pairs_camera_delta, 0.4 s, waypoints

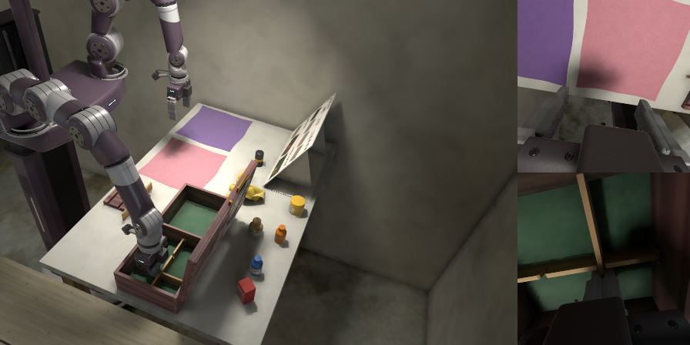R -313 295 1173, -10 75 66, -35 59 -73, 5. L -307 -242 1521, -10 75 65, -35 59 -73, 94. Base. Camera 1060, 11 -75 -66

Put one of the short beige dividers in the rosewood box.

R: position x=-1 y=+5 z=+4 rotation rx=+0.0 ry=+0.0 rz=-0.1 grip=-5 | L: position x=+0 y=+0 z=+0 rotation rx=-0.1 ry=-0.1 rz=+0.0
